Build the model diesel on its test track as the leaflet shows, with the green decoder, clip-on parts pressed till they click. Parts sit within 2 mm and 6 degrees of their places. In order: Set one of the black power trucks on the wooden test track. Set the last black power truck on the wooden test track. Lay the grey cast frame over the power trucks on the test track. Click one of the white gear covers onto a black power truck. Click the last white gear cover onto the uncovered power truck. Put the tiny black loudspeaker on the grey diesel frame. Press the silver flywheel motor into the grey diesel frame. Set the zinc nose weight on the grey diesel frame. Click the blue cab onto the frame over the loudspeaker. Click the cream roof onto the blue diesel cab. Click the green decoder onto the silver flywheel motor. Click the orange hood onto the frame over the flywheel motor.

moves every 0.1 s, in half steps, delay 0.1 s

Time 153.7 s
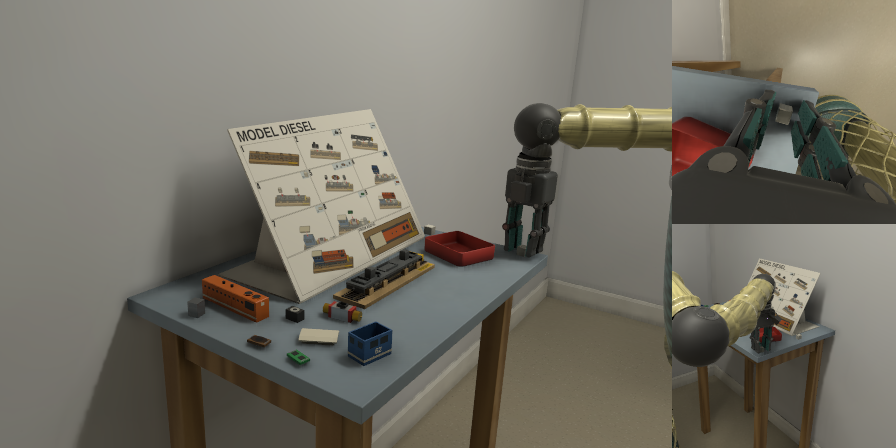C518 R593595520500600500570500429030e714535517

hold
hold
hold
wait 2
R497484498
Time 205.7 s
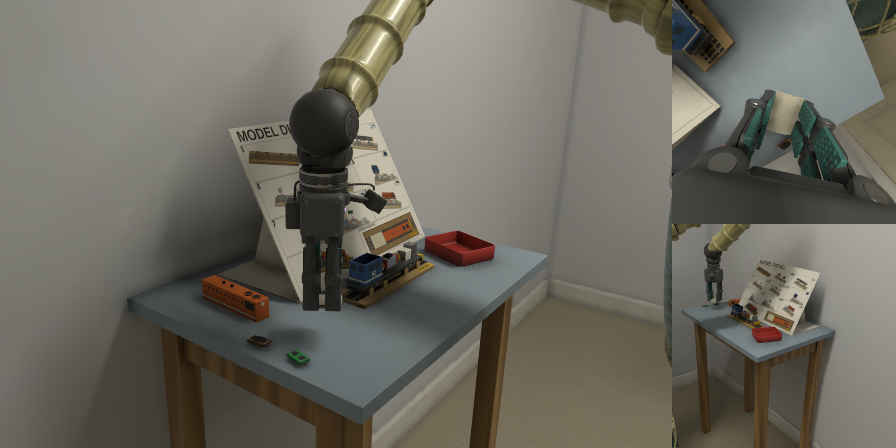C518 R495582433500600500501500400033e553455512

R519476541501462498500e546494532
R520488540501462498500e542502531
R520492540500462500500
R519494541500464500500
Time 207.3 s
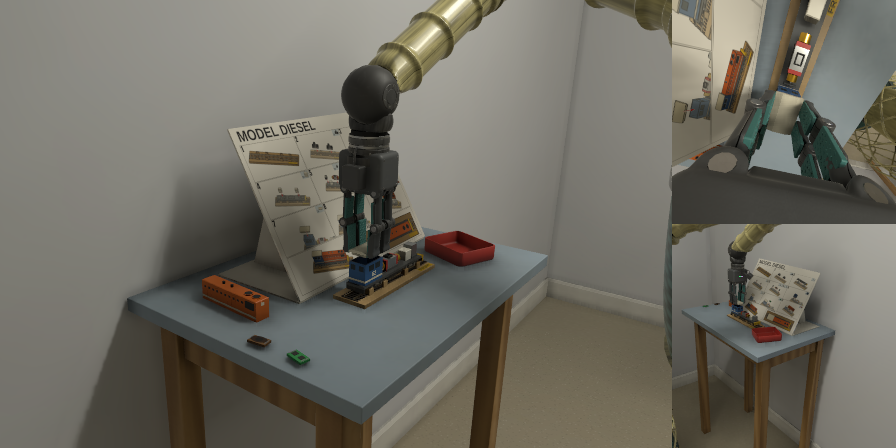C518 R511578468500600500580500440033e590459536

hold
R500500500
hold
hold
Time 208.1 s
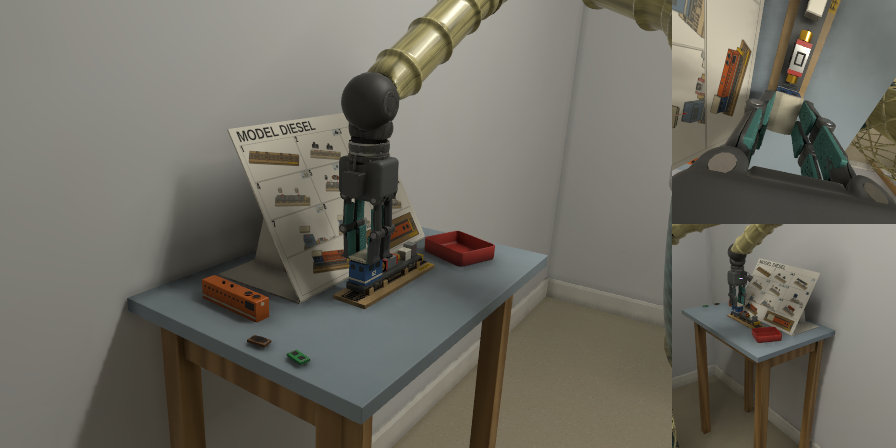C518 R511580468500600500580500440033e589460535

R501508498
hold
R501504498500500500500
hold
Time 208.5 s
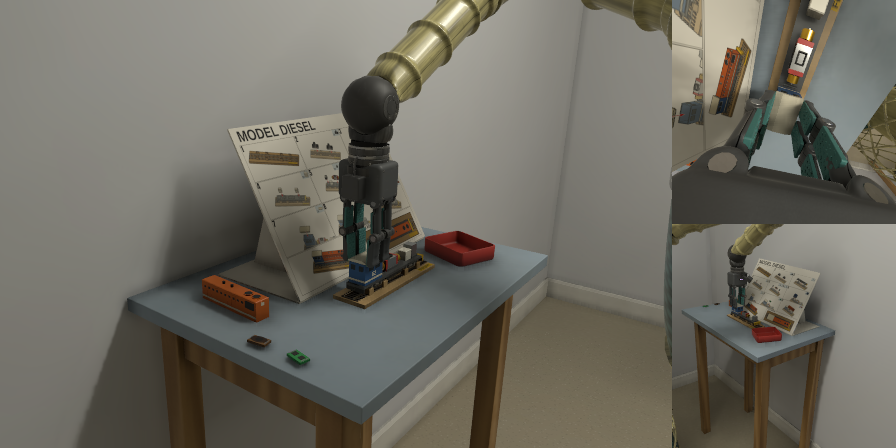C518 R511581468500600500580500440033e588460535

R500506500
R500510500e498512503
R500516500
R500522500
R500528500
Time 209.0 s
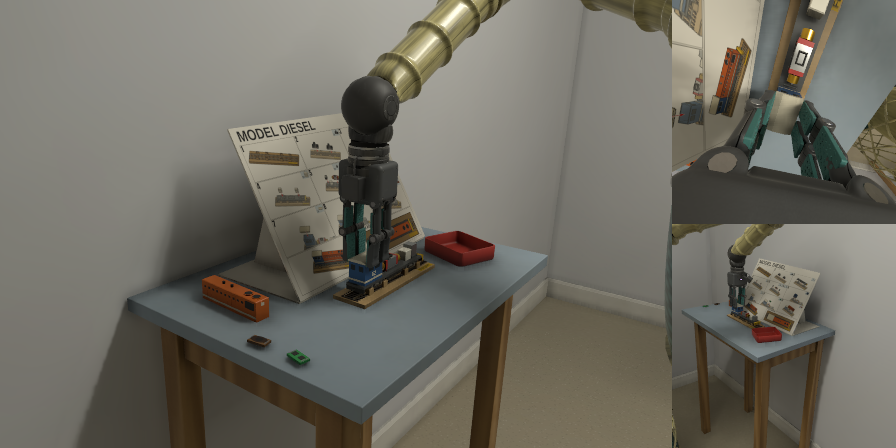C518 R511581468500600500580500440033e588461536

hold
hold
R500516500
R500506500
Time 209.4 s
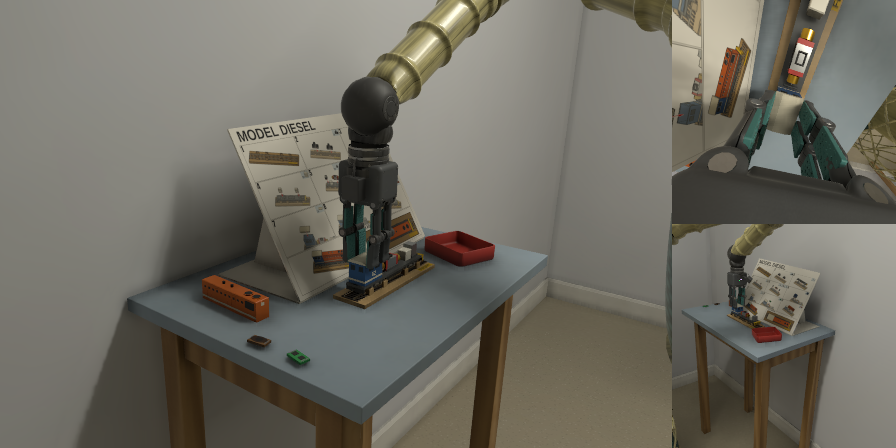C518 R511581468500600500580500440033e588461535

R500504500
hold
hold
R500502500500500500510
R498498499500500500509
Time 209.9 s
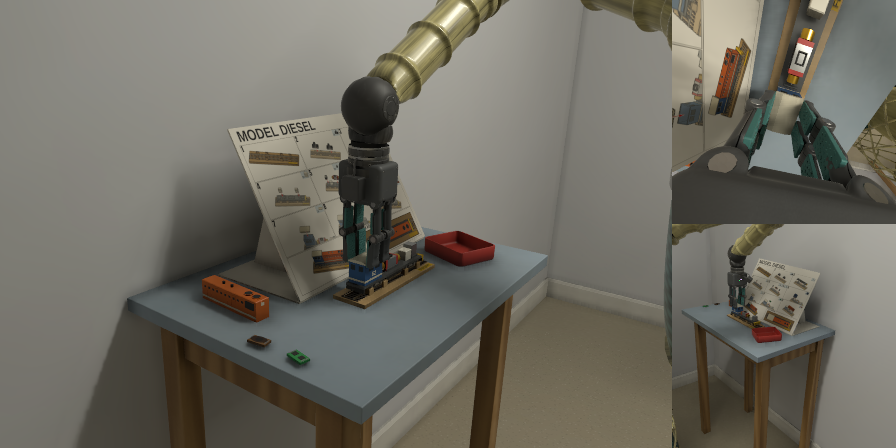C518 R511581468500600500580500440033e588461535

R496486495
R494472485500496500500e498490496
R485468464500488500500e480486487
R474472444500476500500e455482474
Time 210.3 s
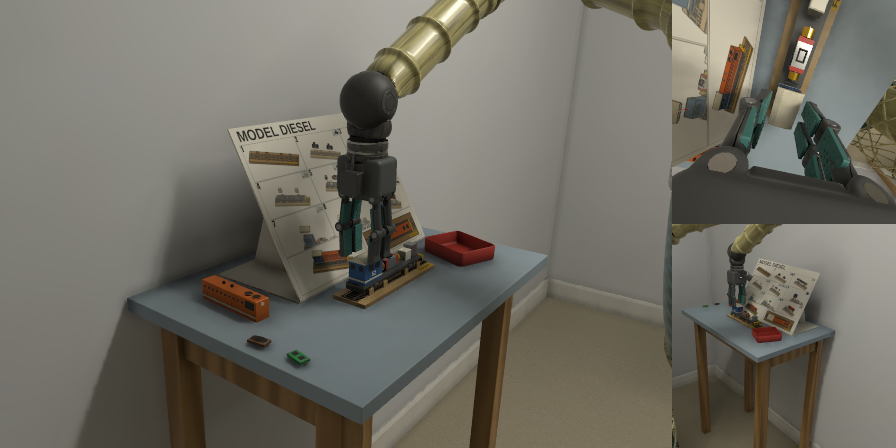C518 R510578467500600500581500441042e588460535

R467482431500460500500e439486468
R466492428500448500491e433494466
R468498429500442500500e433500466
R470498430500440500500e436504465
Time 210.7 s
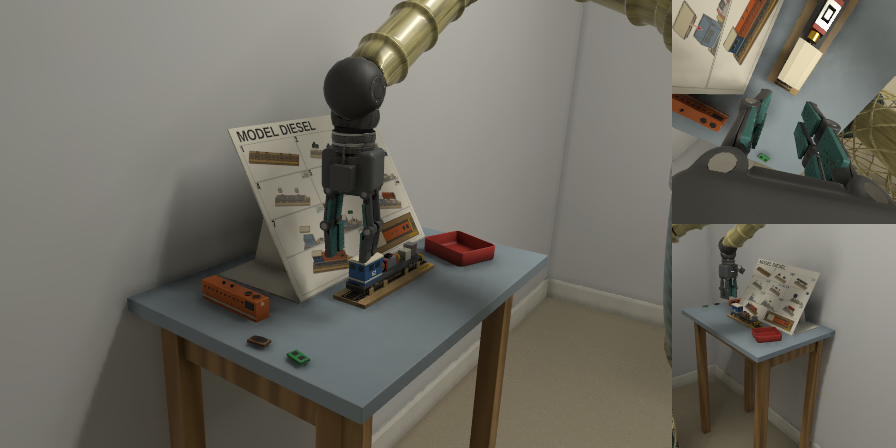C518 R504574453500600500594500466041e576457528

R468500432498438499500e437504464
R468500432498438499500e439506462
R470500433499440502500e443508463
R470502433499440502500e445514464
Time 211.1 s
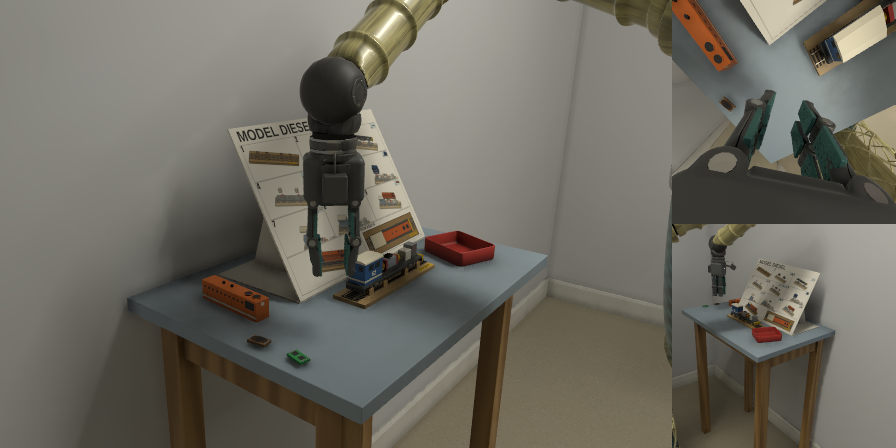C518 R497574437501600500599499513033e561457520

R467508431500440500500e439516458
R468520429500444500500e436524455
R472540437499458502500
R479554452499474502500
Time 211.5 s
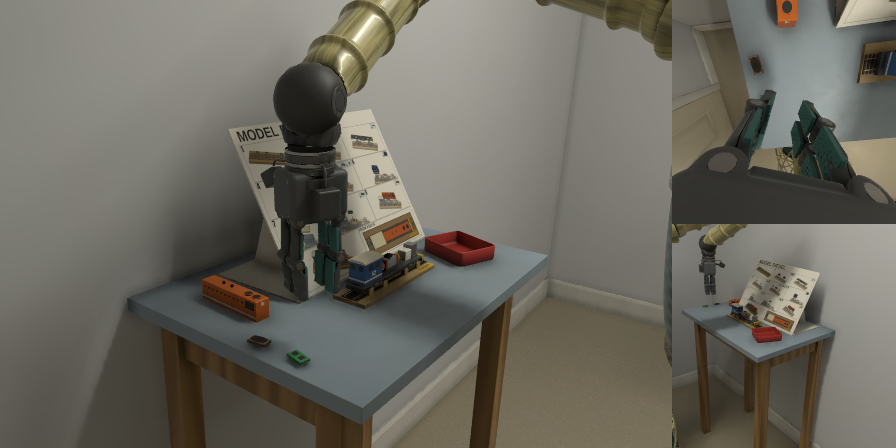C518 R490576422501600501584499555033e548461510

R487552473500488500500
R496544489500496500500
R498532496e492524501
R501522498
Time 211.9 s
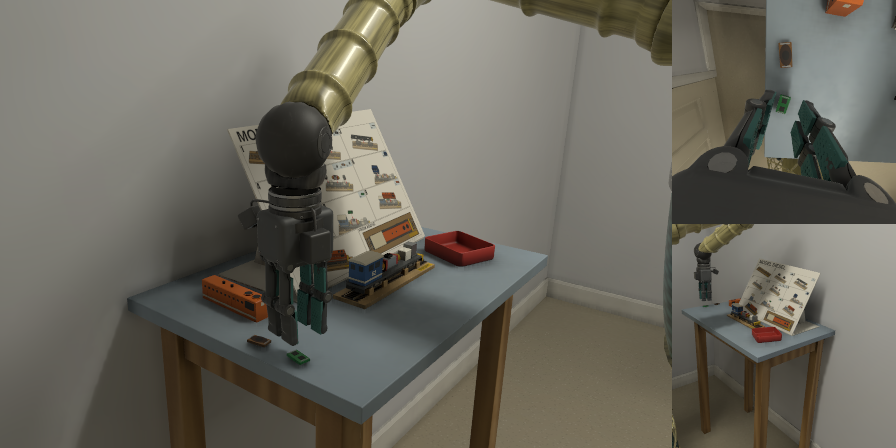C518 R487588414501600501576499565033e538469503

hold
R500502500
hold
hold
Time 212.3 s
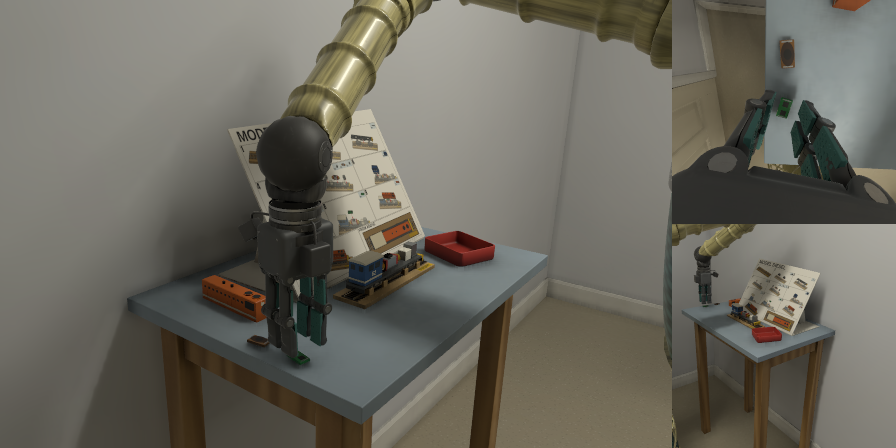C518 R487590414500600501576499565033e538470503

hold
hold
R501512498
R501526498
R500528500
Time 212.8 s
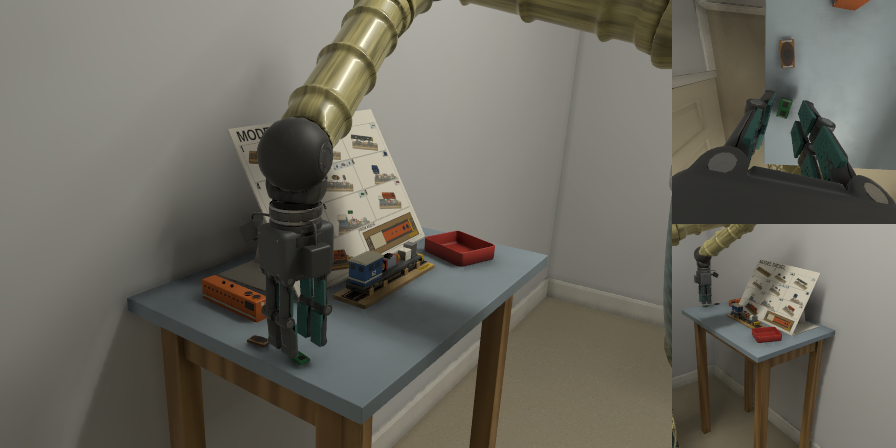C518 R487591414500600501576499565033e538470503

R500522500
R501512498499500502500
hold
hold
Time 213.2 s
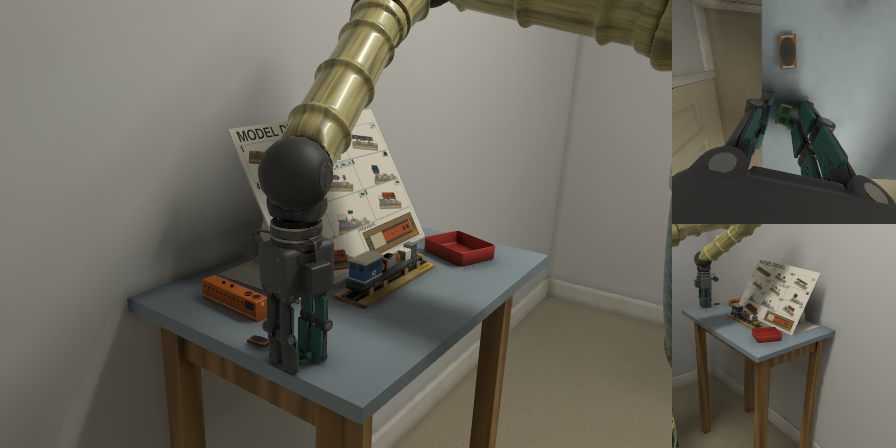C518 R487596414500600500576500565033e536473502

R500500500500500500476
hold
hold
hold
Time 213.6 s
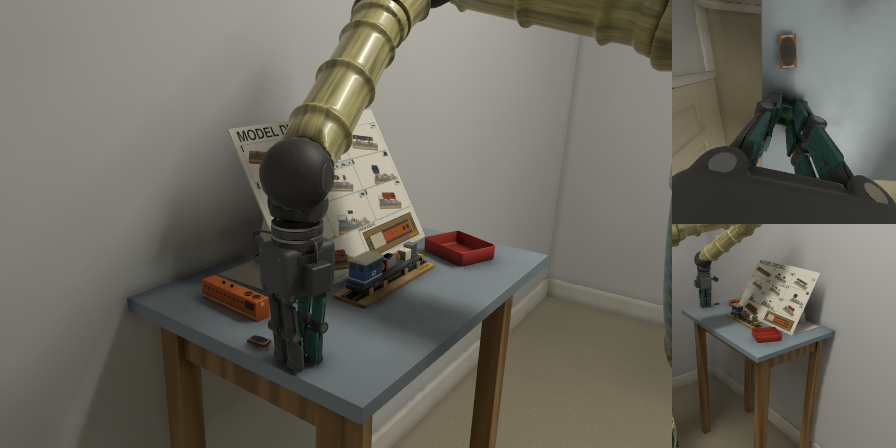C518 R487596414500600500576500565016e536473503

hold
hold
R500484500e507498508
R500468500
R502450504500502500500
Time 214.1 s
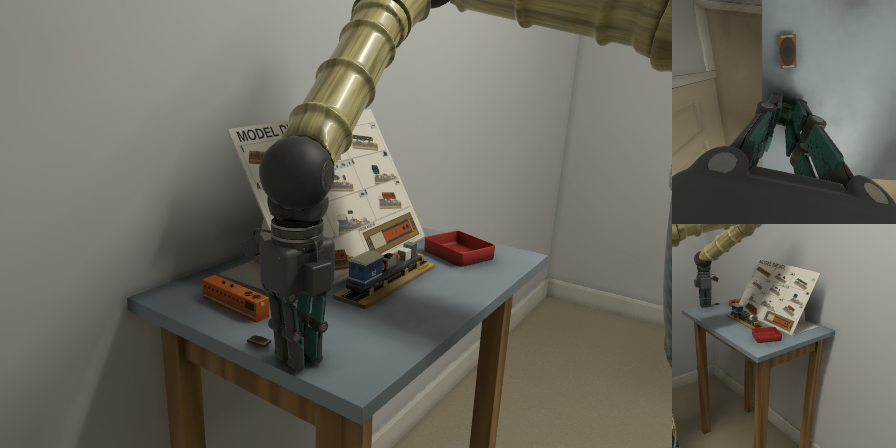C518 R487595414500600500576500565016e537473503

R506436509500504500500e526458512
R512422521501510498500e541454525
R518418536500518497500e554454535
R530434557498532499500e568458546
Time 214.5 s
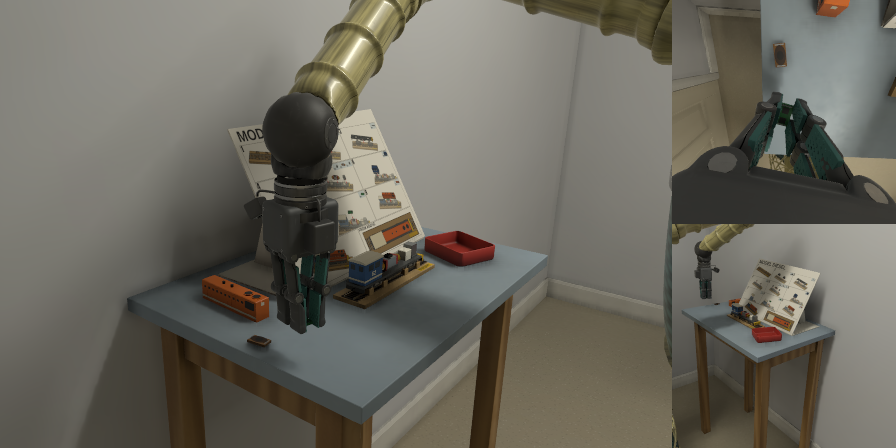C518 R489579418500600500580500560016e546461509

R540456574500546500500e578466553
R545478583501554498500e581480555
R544494585501558498500e580490554
R543500587501560498500e579492548
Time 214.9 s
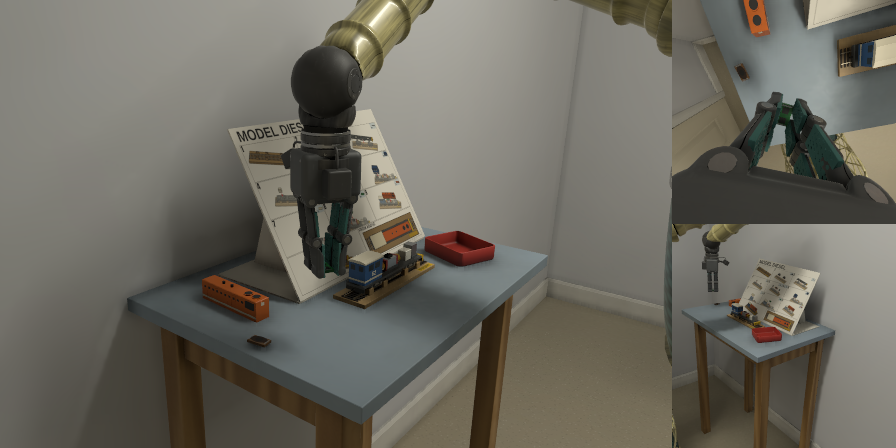C518 R496570432500600500594500534016e560457518

R546500586501562498500e583496549
R546500586503560500500e586502549
R546502586503560500500
R546500586500560500500
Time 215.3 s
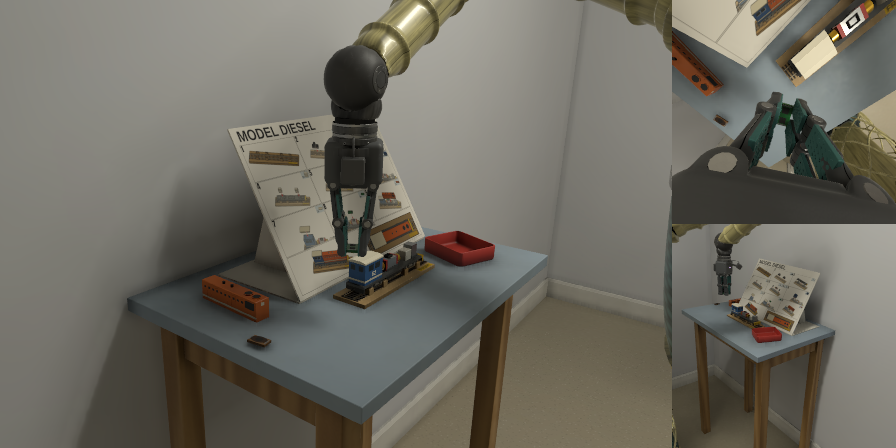C518 R506570452500600500599500488016e579456530

R544502585500556500500e594508537
R544508585501546498500e588520535
R540518580501534498500e577524530
R530530560503522500500e553524522
